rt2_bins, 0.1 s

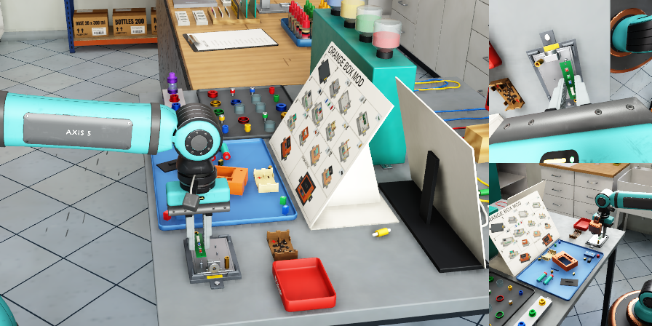R 410 15 45, 0 -1 -100, -100 -4 0, 17. Camera 354 -1066 756, 11 89 -45, 99 -12 1

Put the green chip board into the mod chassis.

0 128 128 125 128 128 128 255
